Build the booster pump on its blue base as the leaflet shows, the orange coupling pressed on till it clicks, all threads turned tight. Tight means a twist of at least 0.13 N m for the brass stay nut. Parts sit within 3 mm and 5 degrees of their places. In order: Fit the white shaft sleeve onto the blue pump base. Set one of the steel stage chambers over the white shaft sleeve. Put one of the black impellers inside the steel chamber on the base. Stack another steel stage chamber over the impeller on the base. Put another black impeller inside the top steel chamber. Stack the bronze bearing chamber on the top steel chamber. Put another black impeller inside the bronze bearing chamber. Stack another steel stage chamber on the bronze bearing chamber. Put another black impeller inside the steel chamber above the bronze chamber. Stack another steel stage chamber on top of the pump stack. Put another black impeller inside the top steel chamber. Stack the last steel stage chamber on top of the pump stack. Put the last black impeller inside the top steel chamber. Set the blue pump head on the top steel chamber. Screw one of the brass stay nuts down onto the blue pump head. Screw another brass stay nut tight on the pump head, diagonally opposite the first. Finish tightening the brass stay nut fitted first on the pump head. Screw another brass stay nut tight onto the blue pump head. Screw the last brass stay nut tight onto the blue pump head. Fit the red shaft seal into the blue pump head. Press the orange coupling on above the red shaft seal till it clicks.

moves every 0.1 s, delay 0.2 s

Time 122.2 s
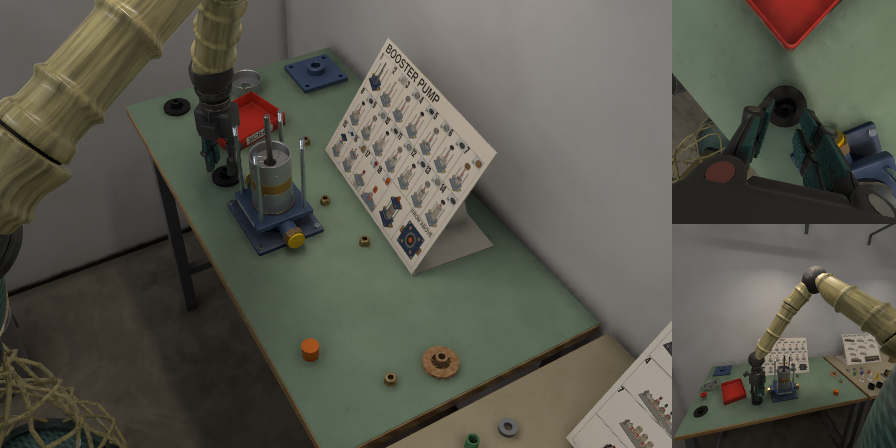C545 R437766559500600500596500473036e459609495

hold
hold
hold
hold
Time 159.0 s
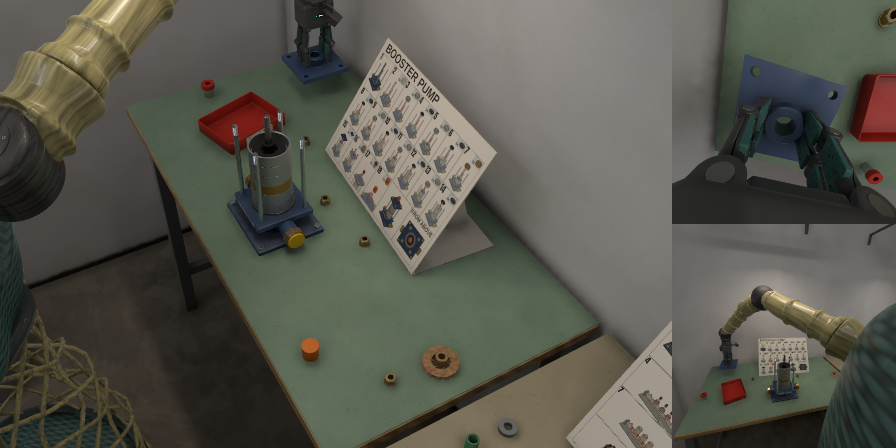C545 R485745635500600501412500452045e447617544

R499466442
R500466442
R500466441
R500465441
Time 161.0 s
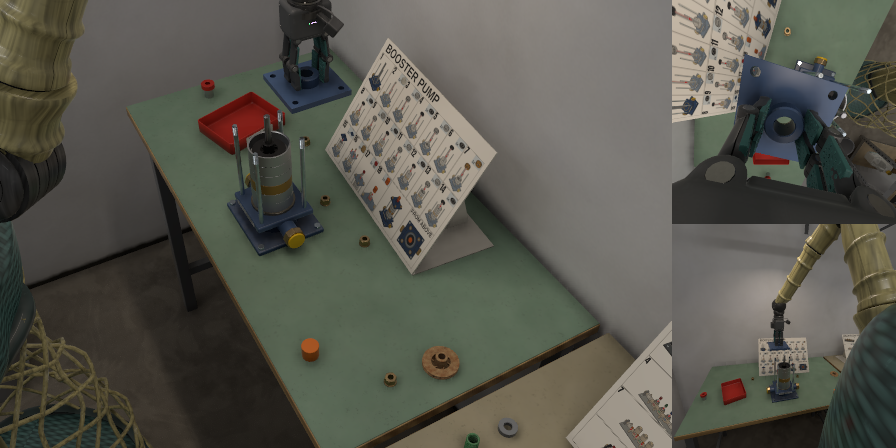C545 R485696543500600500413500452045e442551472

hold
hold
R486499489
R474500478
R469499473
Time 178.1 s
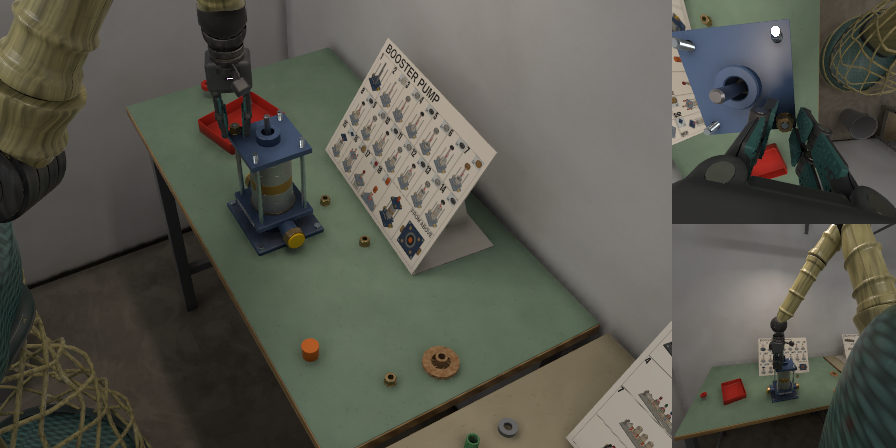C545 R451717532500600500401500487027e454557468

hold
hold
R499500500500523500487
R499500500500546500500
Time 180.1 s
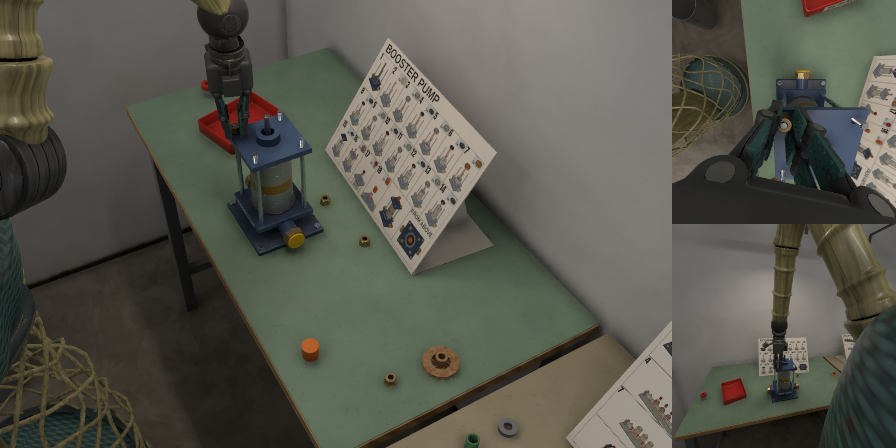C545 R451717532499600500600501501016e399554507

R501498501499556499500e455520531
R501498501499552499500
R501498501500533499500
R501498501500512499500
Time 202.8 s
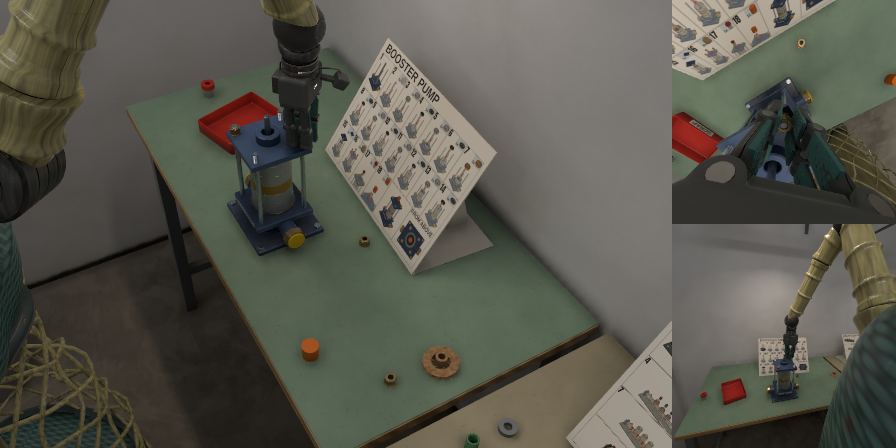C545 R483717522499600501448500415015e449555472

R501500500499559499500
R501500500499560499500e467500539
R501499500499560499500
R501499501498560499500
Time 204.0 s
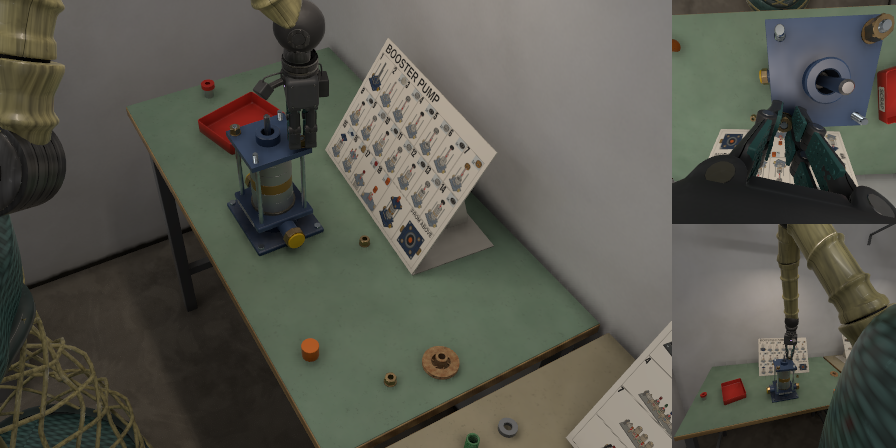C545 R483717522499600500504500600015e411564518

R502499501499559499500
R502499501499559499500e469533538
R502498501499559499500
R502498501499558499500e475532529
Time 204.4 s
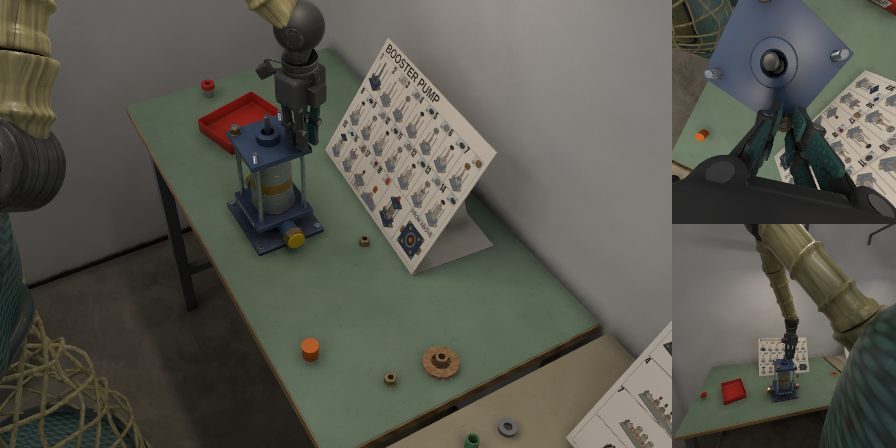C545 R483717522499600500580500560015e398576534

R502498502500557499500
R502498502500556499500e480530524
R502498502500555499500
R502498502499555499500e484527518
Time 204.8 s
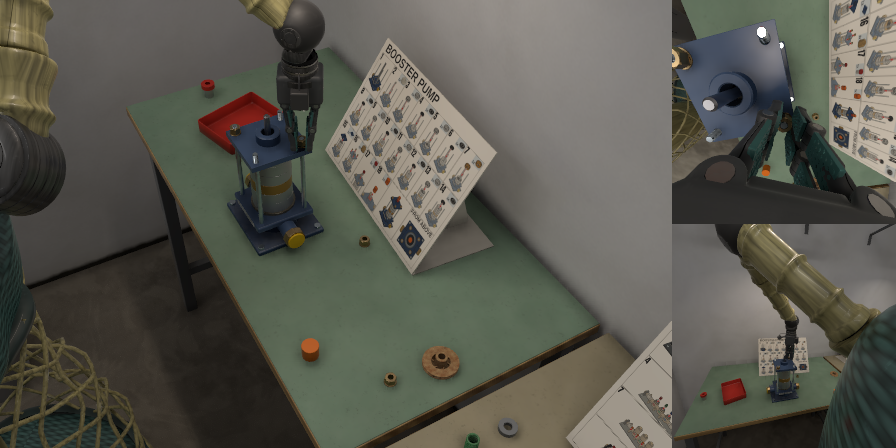C545 R483717522499600500598501480015e390588545

R502498502500555499500
R502498502500554499500e487524515
R502498502500544499500
R502498502500523499500
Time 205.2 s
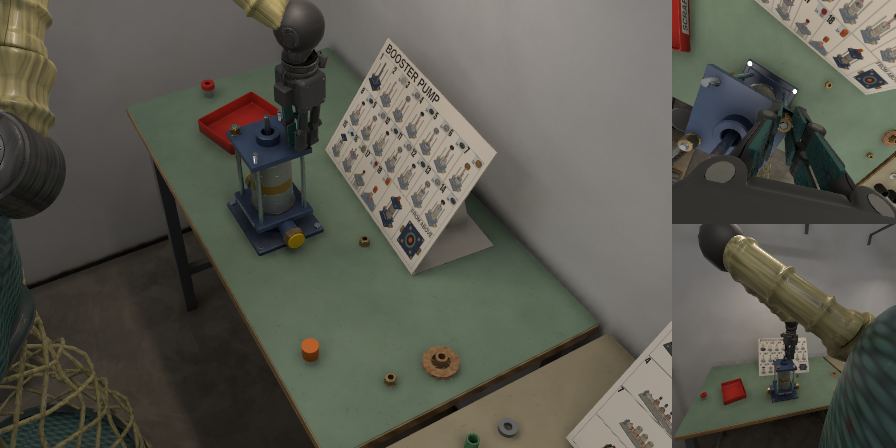C545 R483717522499600500546500411015e384599552

hold
hold
R502498502500477499512e502492495
R502498502500455499500
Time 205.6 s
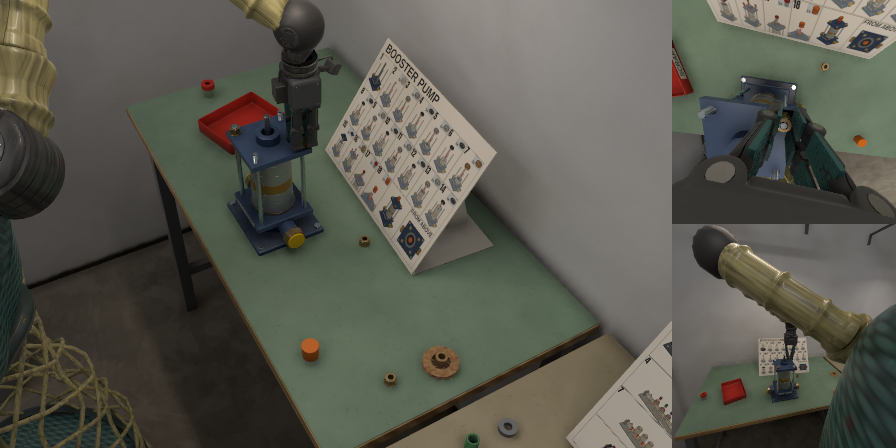C545 R483717522499600500538500408015e383601553

R501498501500445500500e509477486
R500499499500445500500e511477485
R499499499501445500500e512476484
R499500500501445500500
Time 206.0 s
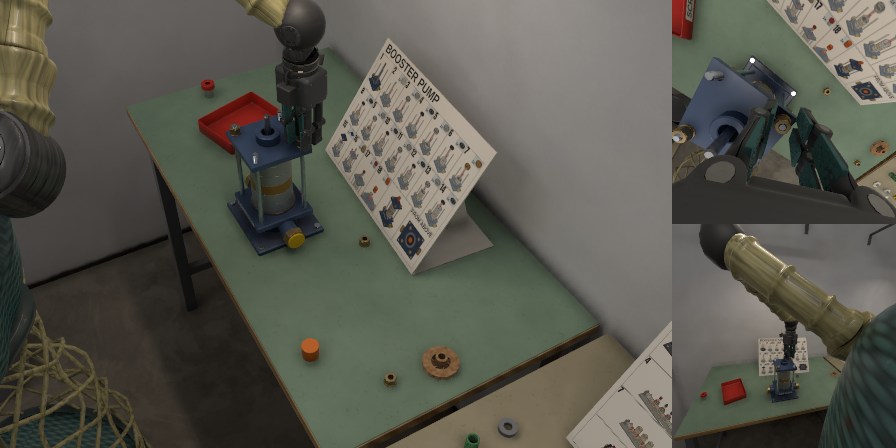C545 R484717523500600499589500454027e387593548

R500500500500445500500
R500499500500444500500e517473477
R499499500500443500500
R498499500500441500500
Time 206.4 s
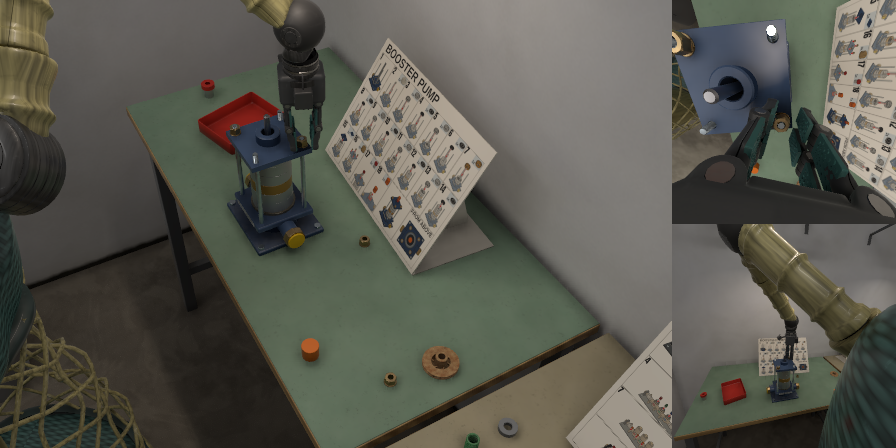C545 R484717523500600500590500543027e394581539

R499499499500440500500e526470468
R500500499500440500500
R500500500500440500500
R499499500500440501500
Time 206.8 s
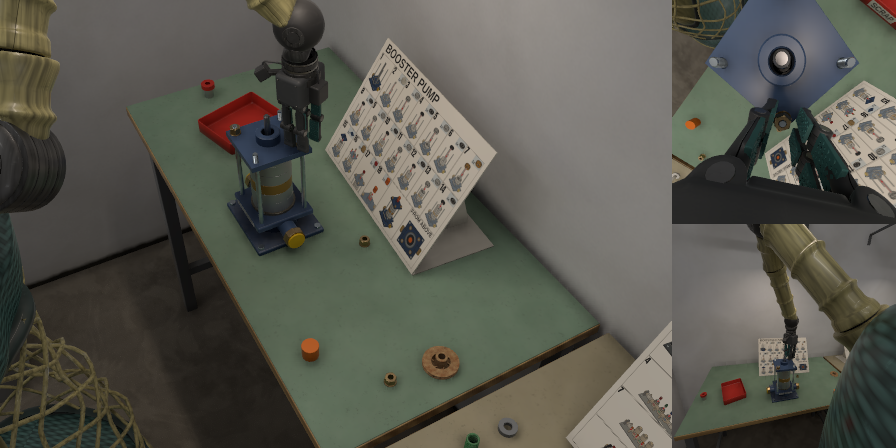C545 R484717522500600500534500594027e405568525

R499499499500440501500e531480462
R500499499500440500500
R500500500500440500500
R499500501500440500500
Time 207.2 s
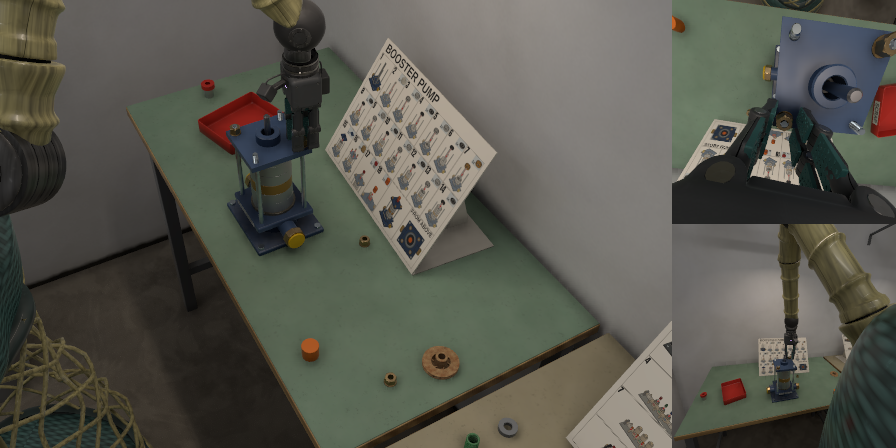C545 R484717522500600500447500585027e419559509

R499500500500440500500
R499499499500441501500e528493466
R499499500500441501500
R500499500501440500500
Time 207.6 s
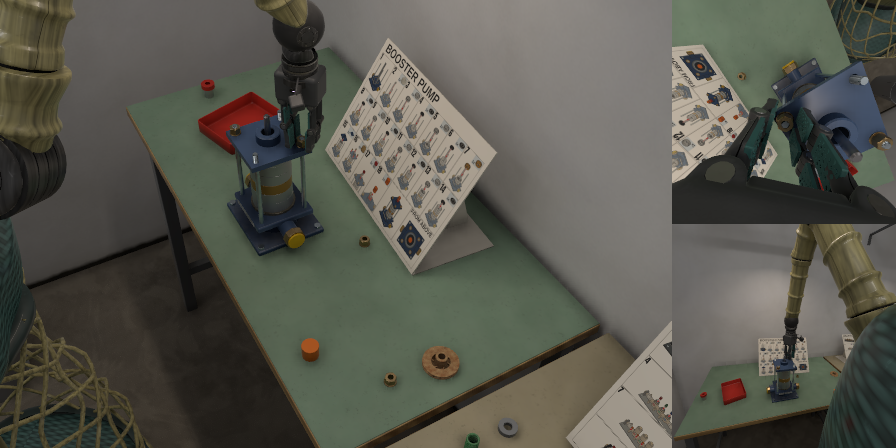C545 R484717522500600499400500501027e432555493

R500500500501440500500e528500467
R500500499500440501500
R499500500500449500500
R499500500500472500500
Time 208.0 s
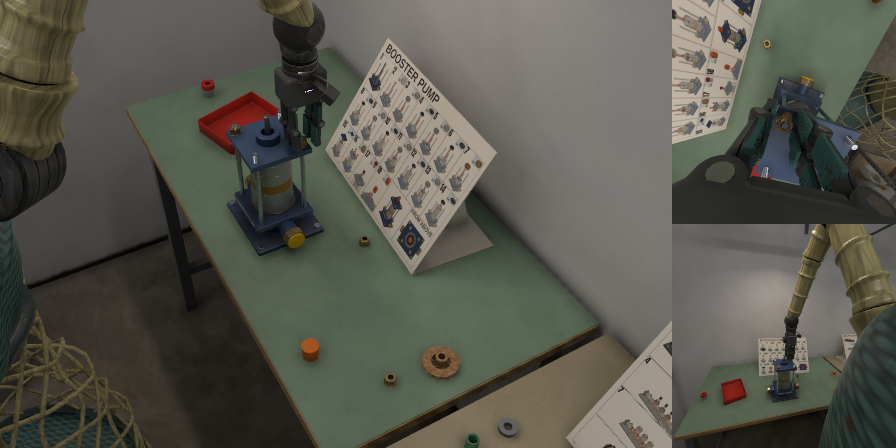C545 R484717522500600500429500430027e444555478

hold
hold
R499499500500526500487
R500499500500550500500
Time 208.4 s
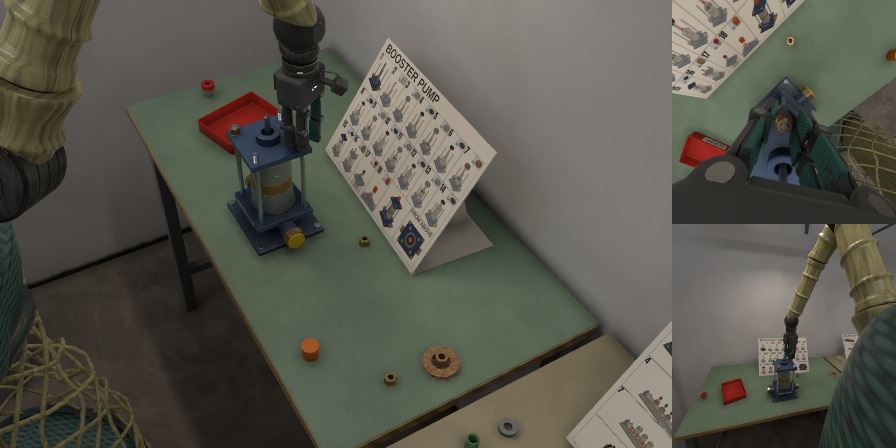C545 R484717523500600500448500414027e448555474

R500499501500560499500e469498536
R499499501500560499500
R500499501499560499500
R500499501499561500494
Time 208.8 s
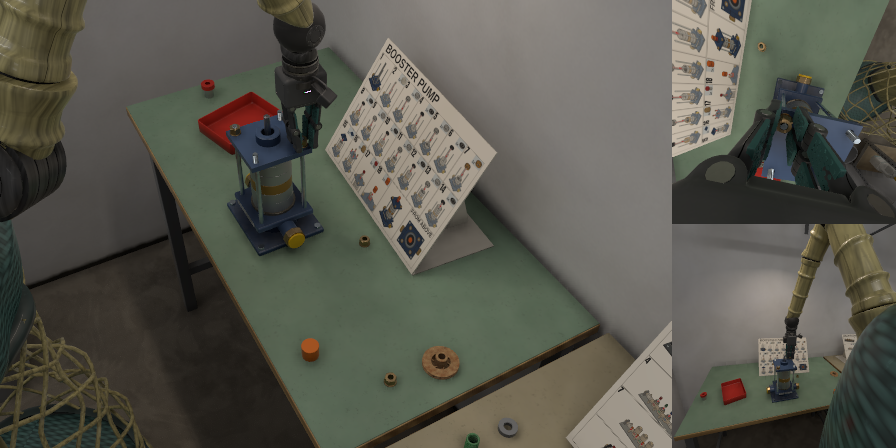C545 R484717522500600500401500489018e437554487

R501499502500561499500
R501499502499560499500e466509540
R501499502499560499500
R501499502499560499500e463516543
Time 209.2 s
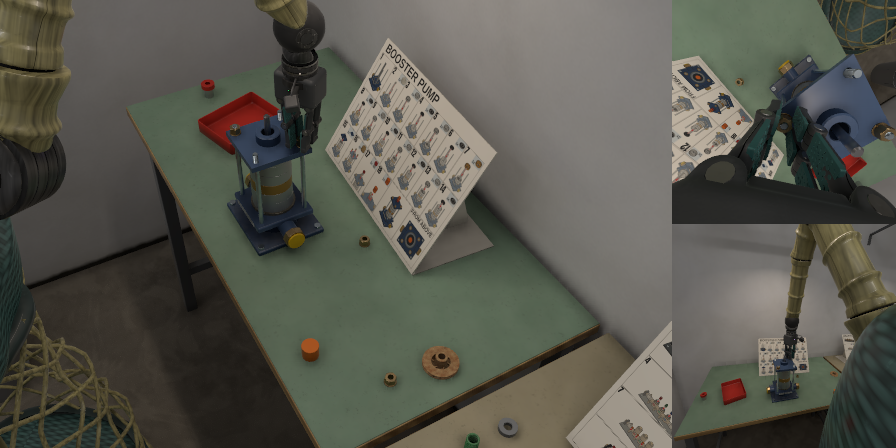C545 R483717522499600500422499563018e425557501

R502499502499560498500
R502499502499561498500
R502499502499561498500e464526544
R502499501499560499500
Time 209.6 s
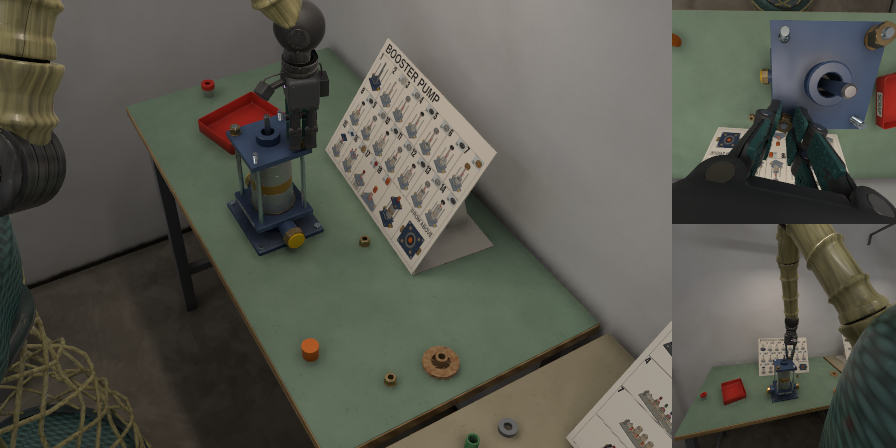C545 R483717522499600500500500600018e411564519

R503498501499560499500e467532540
R503498501499560499500
R503498501499559498500e471533533
R502498501499558499500
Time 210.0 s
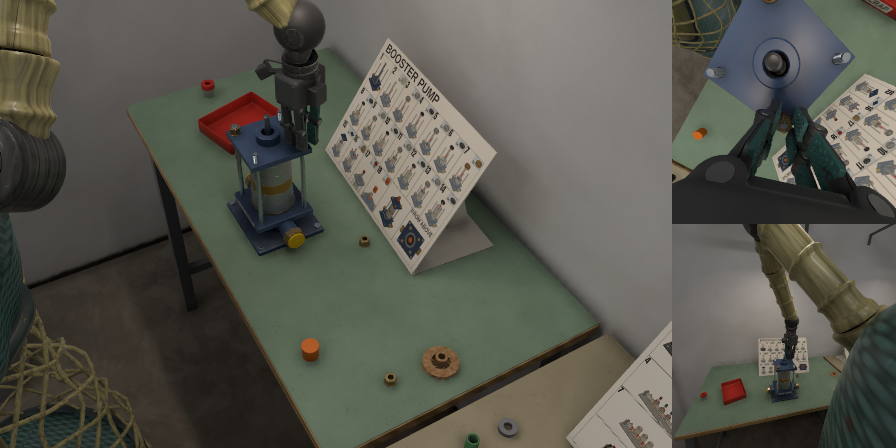C545 R483717522499600500578501562018e398576535

R502498501499557499500e478531526
R502498501499556499500
R502498501499555499500e483528520
R502498501500555499500
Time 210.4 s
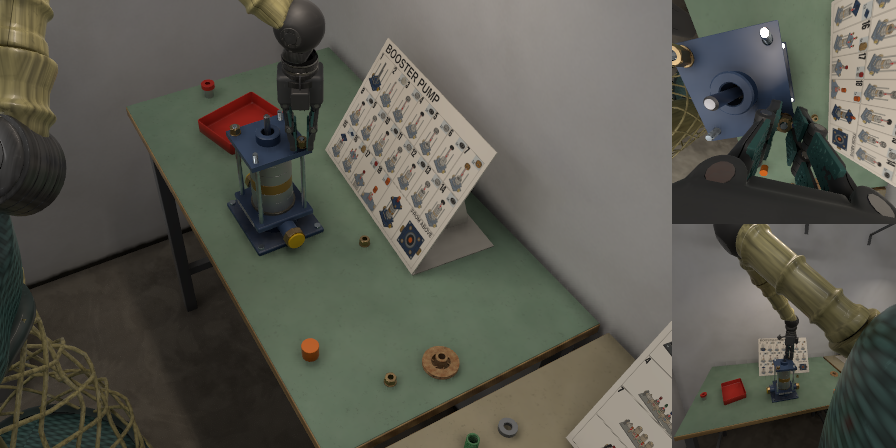C545 R483717522499600500596501473018e389589545

R502498501500555499500e487524516
R502498501499555499500
R502498501499546499500e489521512
R501498501500525499500
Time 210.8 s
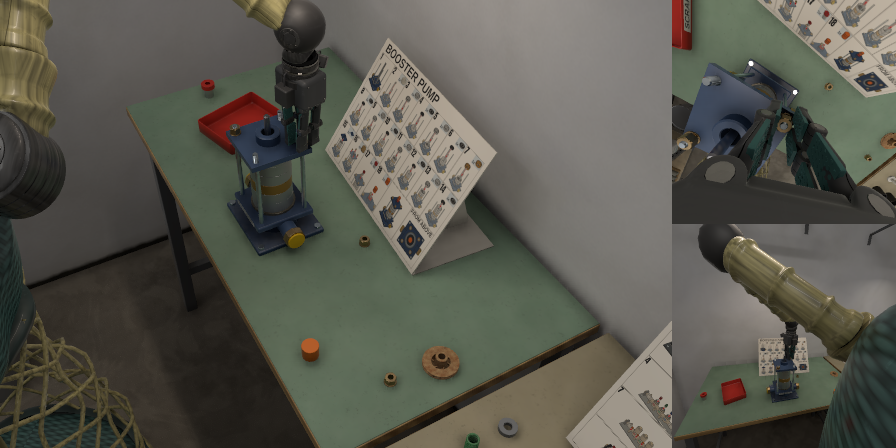C545 R483717522499600500555501416018e385599552

R501498501500508499500
R501498501500501499500
hold
R501498501500491499510
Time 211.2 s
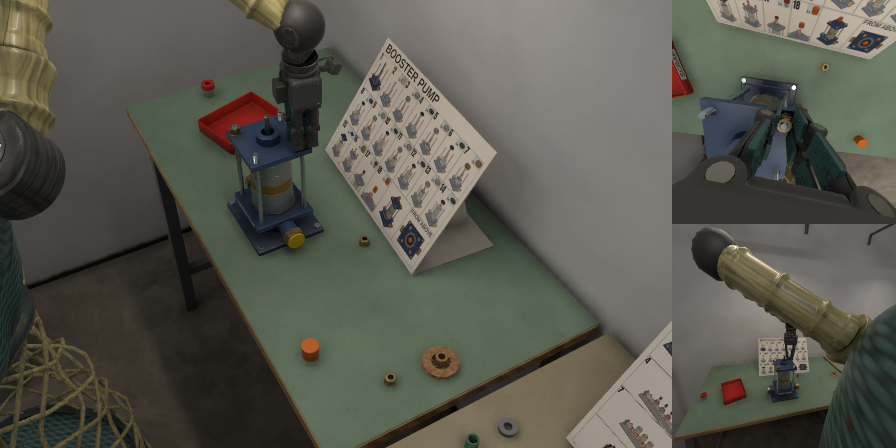C545 R483718522499600500535500406018e383602554

R501498501500470499509e504489494
R501498501500453500500
R500499500500446500500e510478487
R500499499500445500500
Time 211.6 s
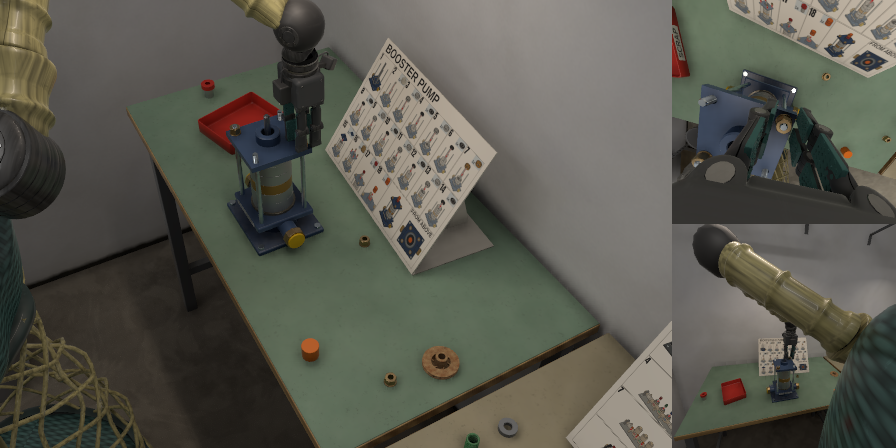C545 R484717523500600500567500426027e385598551

R499500499500445500500e512476483
R499500500500445500500
R499500499500444500500e516474480
R500499499500443500500
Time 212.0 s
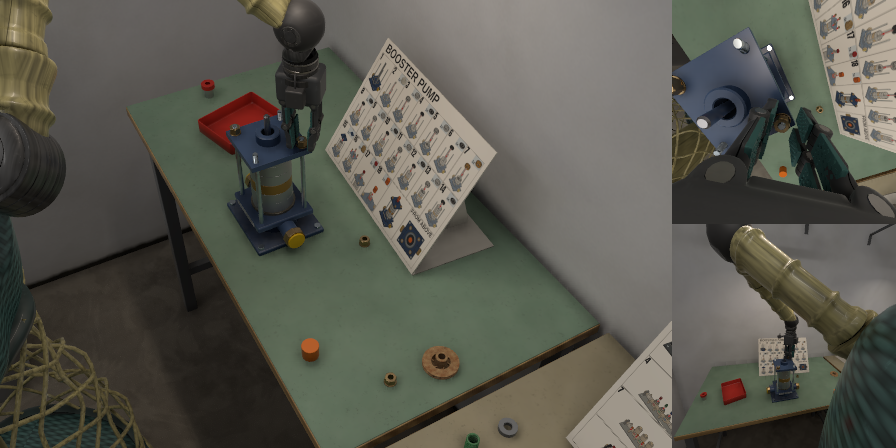C545 R484717523500600500600500509027e390587544

R499499500500442500500e521471474
R499499500500441500500
R499499500500440500500e526471467
R500500500500440501500
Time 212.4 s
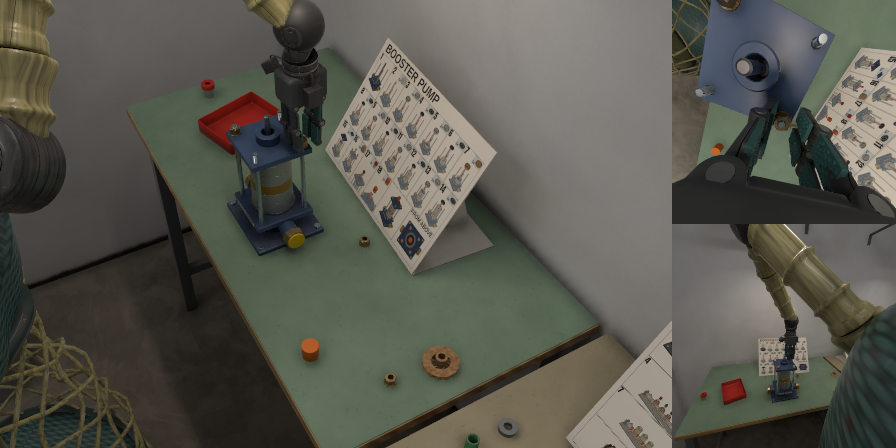C545 R484717523501600500566500575027e399575533

R500500500500440501500e530474464
R500500499500440500500
R499499499500440500500
R499499500500440500500
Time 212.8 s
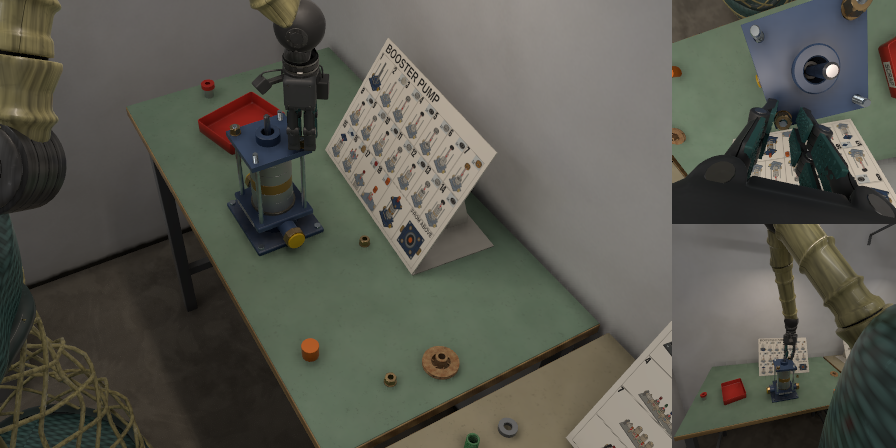C545 R484717523500600500483500598027e412563517

R499499500500440501500e531485463
R499500500500440501500
R500500500501441500500
R500500499501441500500e528494466
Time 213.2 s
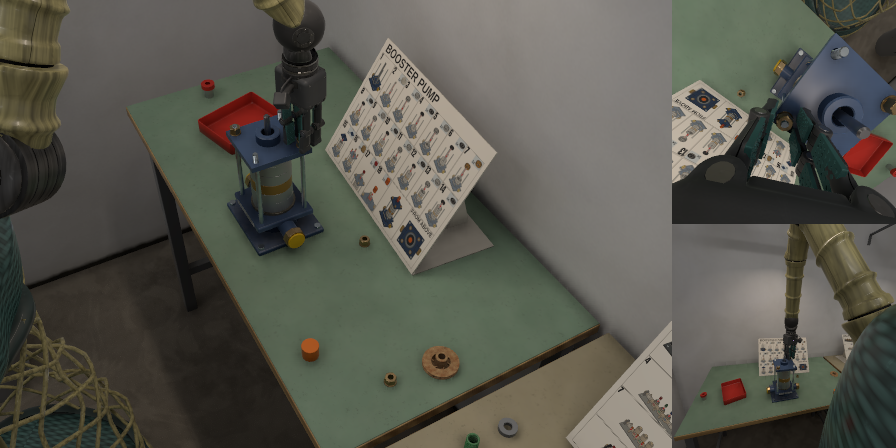C545 R484717523500600500412500548027e426557501

R499499499500440500500
R499499500500440500500
R499500501500440500500
R500500500500440501500
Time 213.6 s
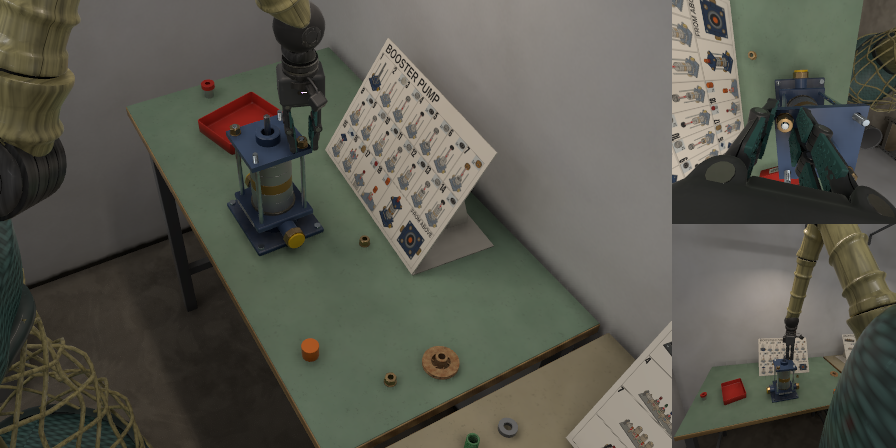C545 R484717523500600500408500462027e438554486

R500500499500456500500
R500500500500480500500
hold
hold
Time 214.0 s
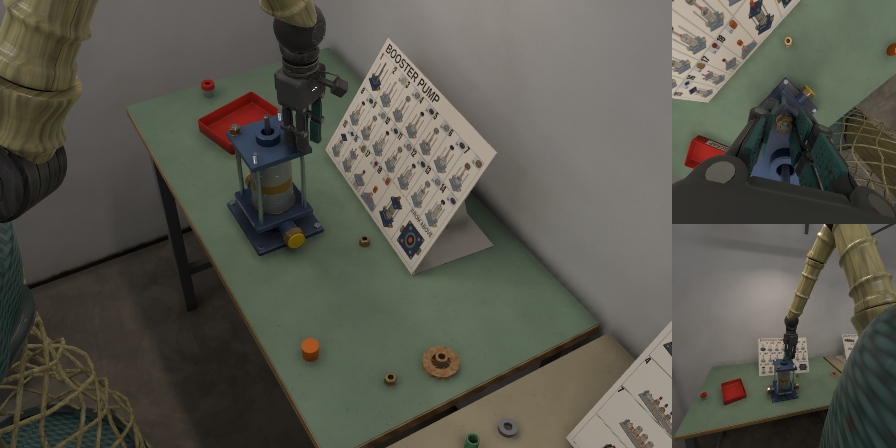C545 R484717523500600500448500414027e447555476

R499499499500505500487
R500500499500525500500
R500500500500548500500e476498529
R500500501500559499500
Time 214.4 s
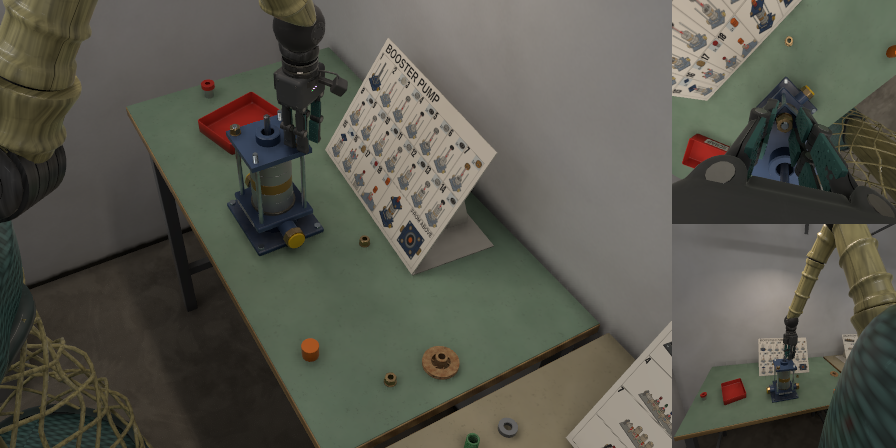C545 R484717522500600500436500423018e445555478

R500500501499561499500
R500500501499561499494
R500499501499561499500
R501499501499561499500
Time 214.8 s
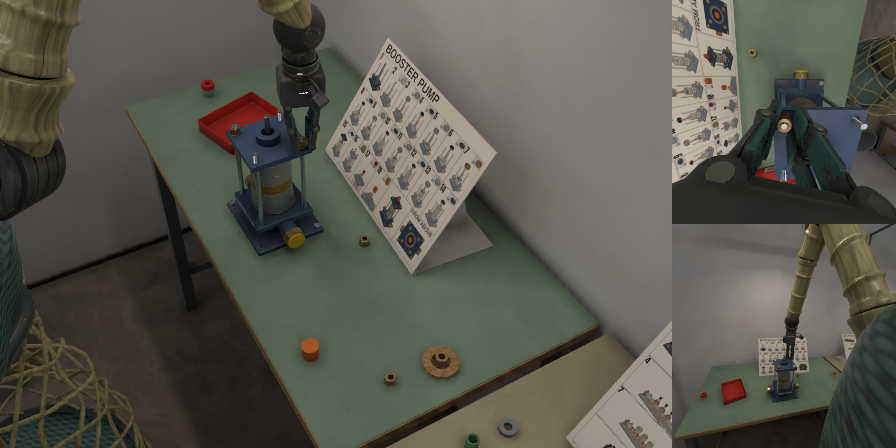C545 R483717522499600500401499512018e433555492

R501499501499561499500e466511541
R501499502499561499500
R501499502499561499500e463517544
R502499502499561498500
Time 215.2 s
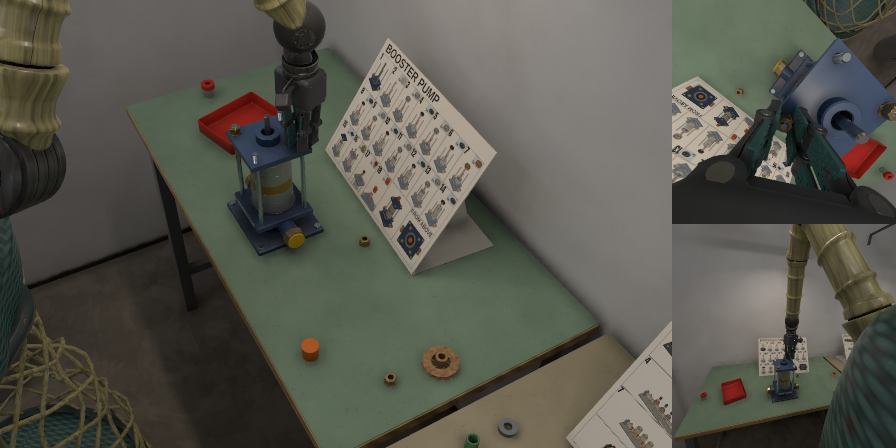C545 R483717522499600500438499578018e420559507

R502499502499561498500e462524545
R502499502499561499500
R502499501499561499500e465531542
R503499501499560499500
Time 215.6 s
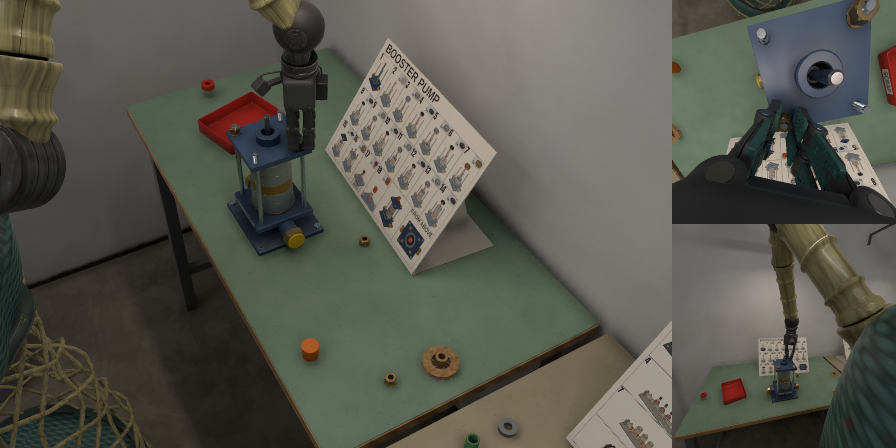C545 R483717522499600500533500594018e406568524

R503499501499560498500e470533536
R503499501499560499500
R503498501499559499500e475533529
R502498501499557499500
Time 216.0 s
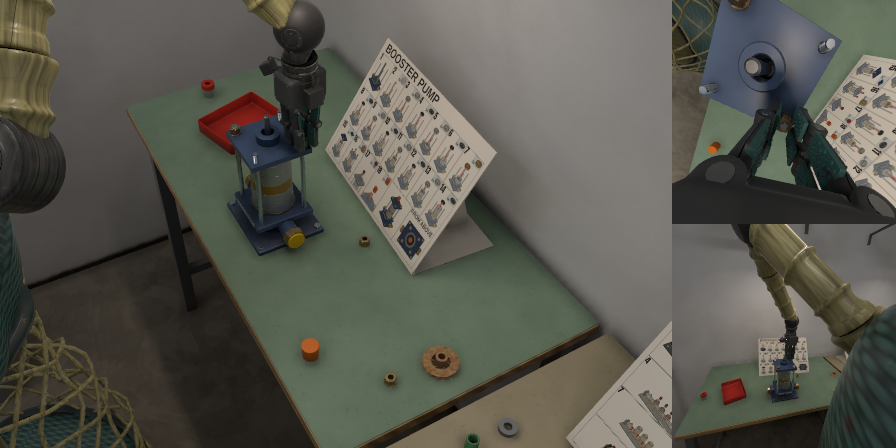C545 R483718522499600500590501544018e395581539

R502498501499556499500e481529523
R502498501500556499500
R502498501499555499500e485526518
R502498501499555499500
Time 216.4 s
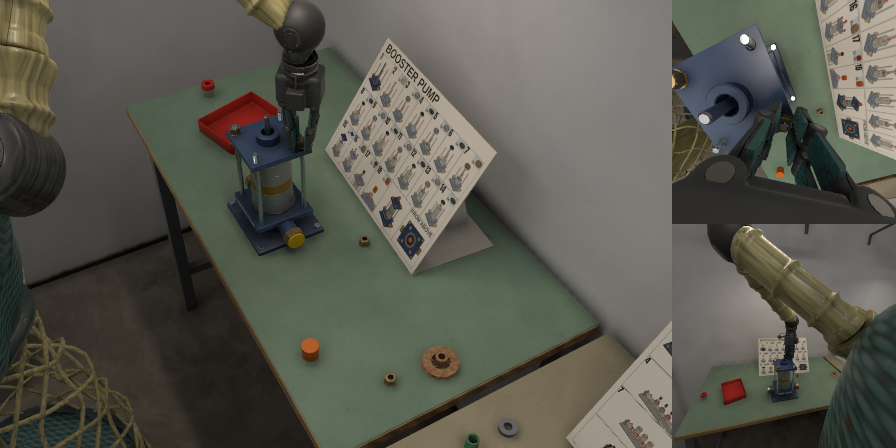C545 R483718522499600500593501464018e388592548

R502498501499555499500e487524514
R502498501500547498500
R502498501500527499500
hold
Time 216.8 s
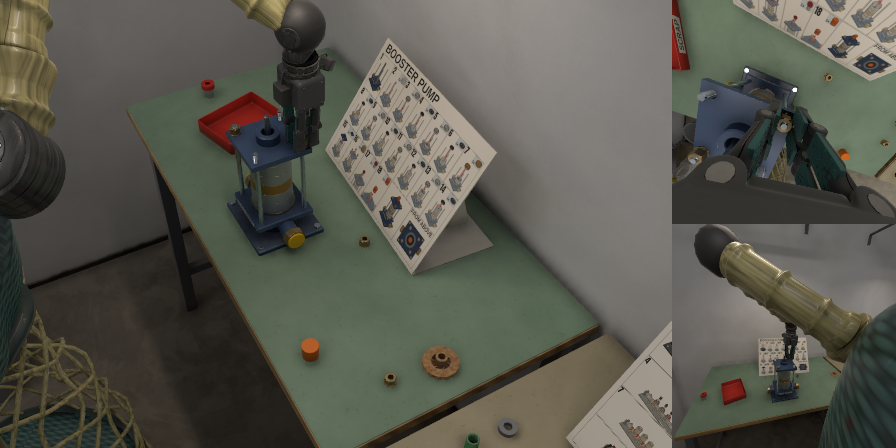C545 R483718522499600500538500407018e383602554

R501498501500501499500
Re495504502
hold
hold
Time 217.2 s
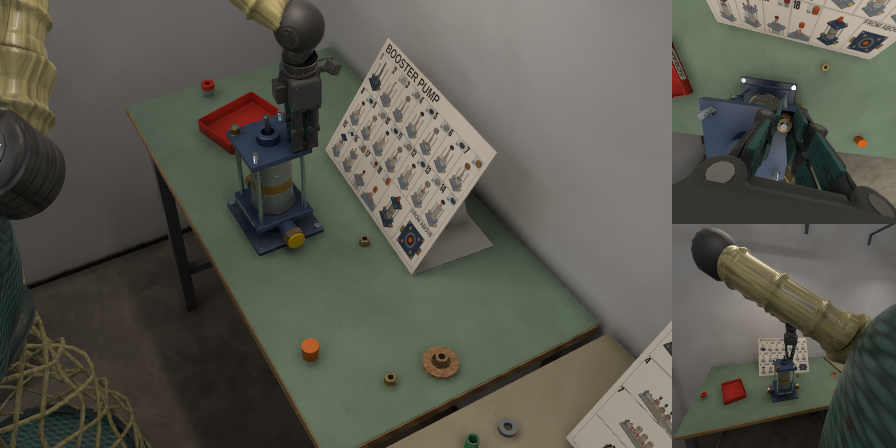C545 R483718522500600500535500406018e383603554

R501498501500478499510
R501498501500456500509e507482490
R501498501500447500500
R500499500500445500500e510477486
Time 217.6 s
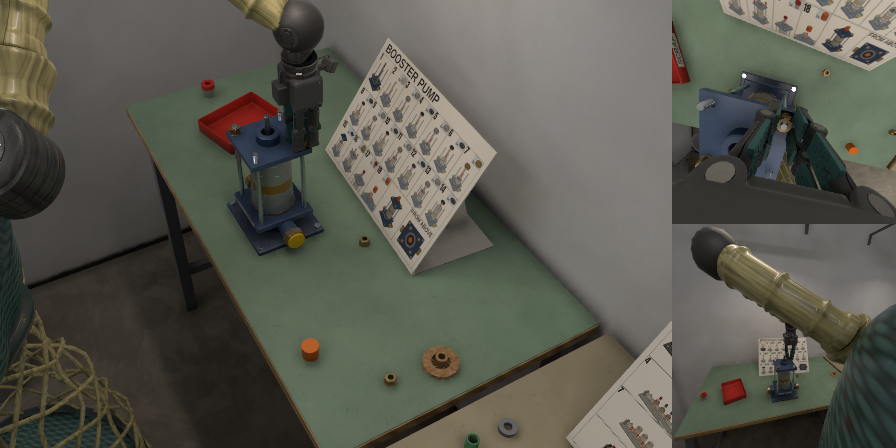C545 R484717523500600500570500428027e384600552

R500499500500445500500
R500500500500445500500e514475483
R500500500500444500500e514475481
R499500499501444500500e516474479
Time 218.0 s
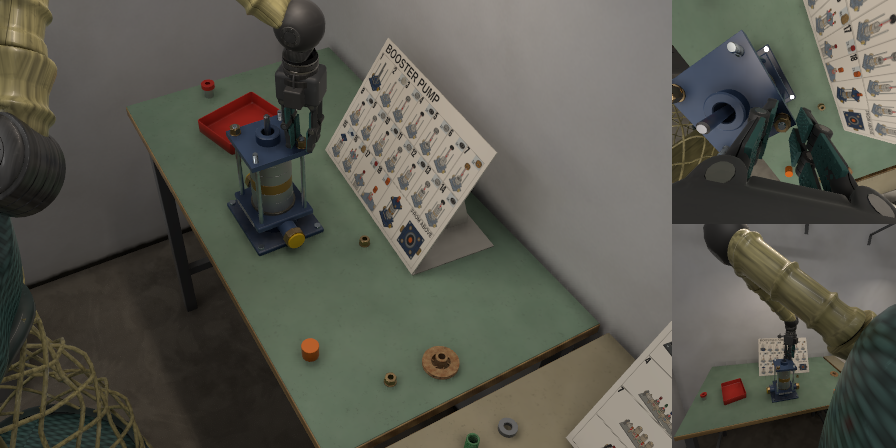C545 R484717523500600500600500491027e389589546

R499499499501444500500
R499499499500443500500
R500499500500442500500e523472472
R500499500500442500500
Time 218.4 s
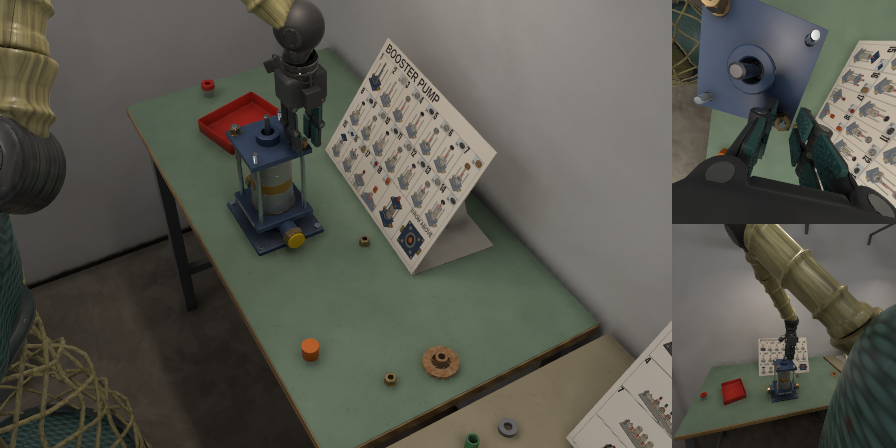C545 R484717522500600500573500569027e397577535

R499500500500442500500
R499500500500442500500
R500499500500442500500e530478464
R500499500500442500500
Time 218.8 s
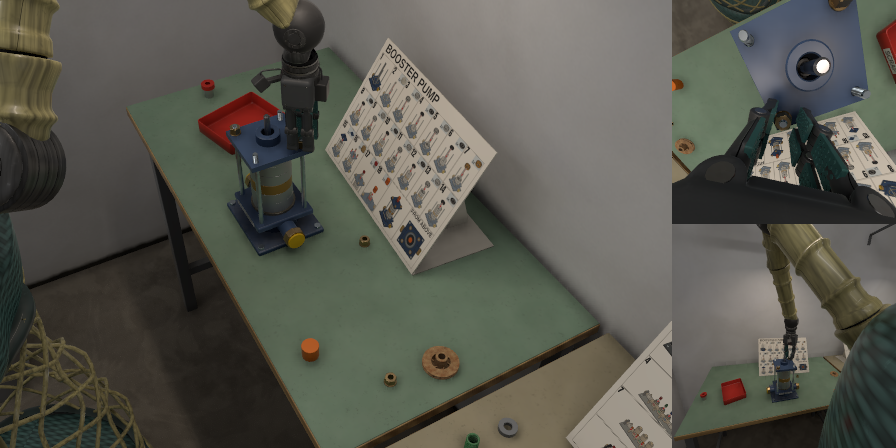C545 R484717523500600500495500600027e409565521

R499500500500442500500
R499500499500442501500
R499500499500443501500e528490466
R499499500500443500500
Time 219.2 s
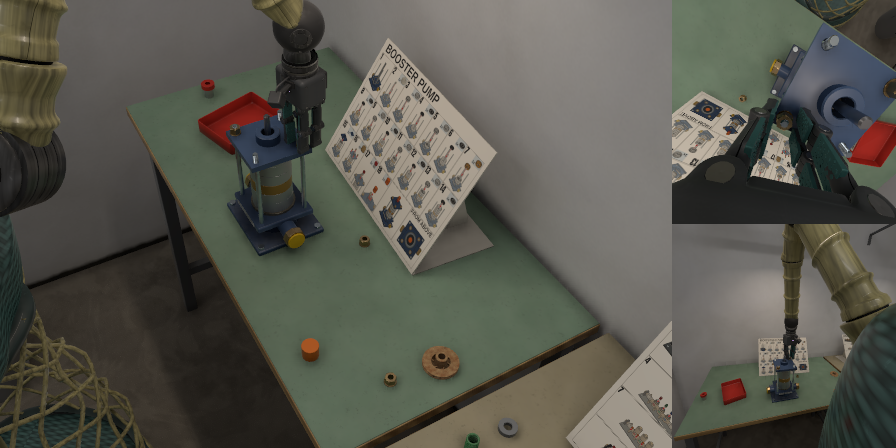C545 R484717522500600500420500560027e423558504

R499499501500455500500
R499499500500478500500
hold
hold
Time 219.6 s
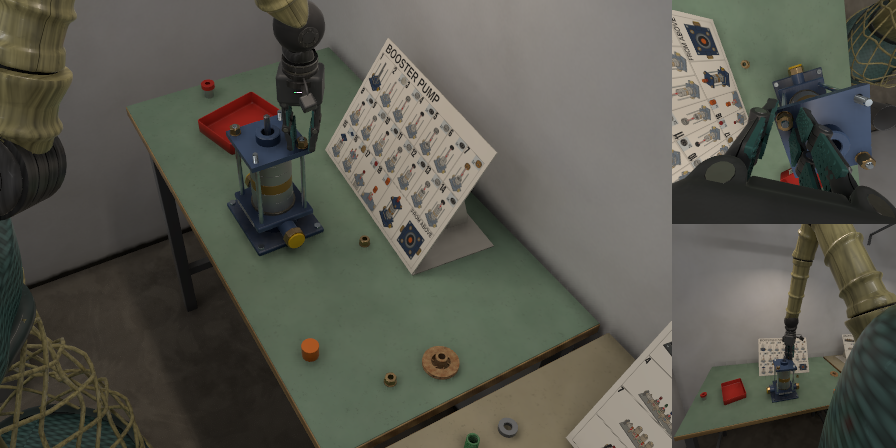C545 R484717522500600500400500503027e431555494

hold
R500500500500523500485
R500500500500546500500
R499500501500555500500e471509535
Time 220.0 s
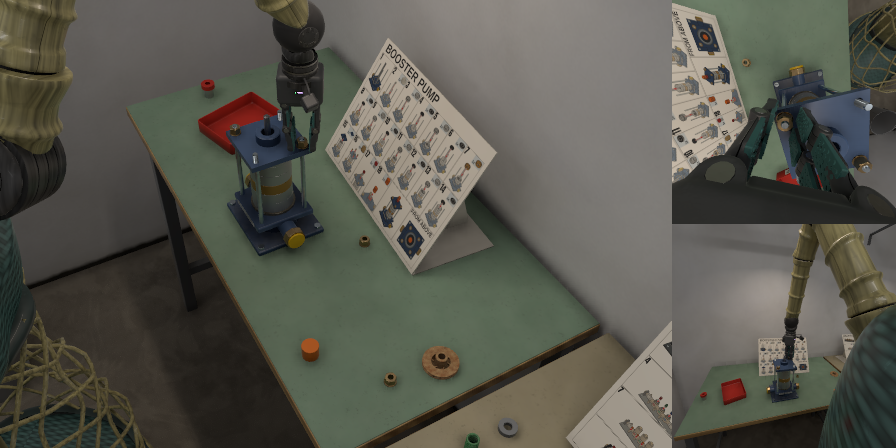C545 R484717522500600500401500515027e430556496

R501499501500556499500
R501499501499556499500
R501499501499556499496
R501499501499556499500
